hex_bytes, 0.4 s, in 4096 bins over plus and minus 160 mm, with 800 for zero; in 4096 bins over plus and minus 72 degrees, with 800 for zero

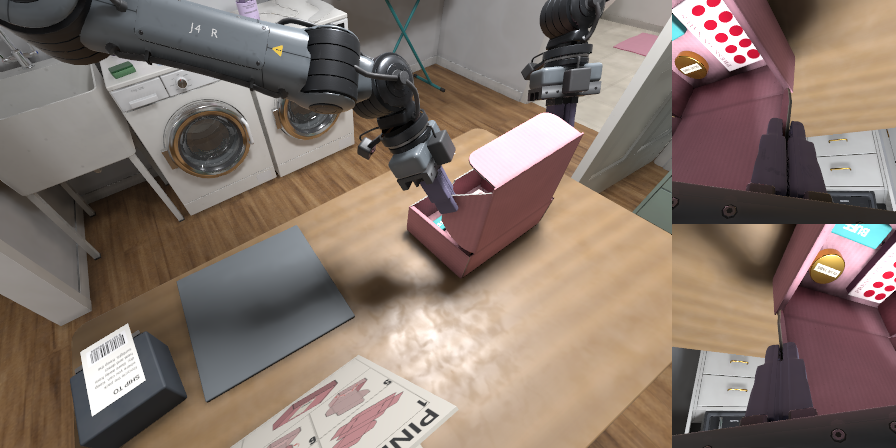R 142 380 353, 50 83 -26, 43 3 90, 2. L 374 385 497, 0 83 -55, 100 -2 -2, 6. Base. Camera 1418, -7 76 65, 100 9 0

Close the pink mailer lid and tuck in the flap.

79B993842A11806B57FFF7966678435E68034ACFFF800800800
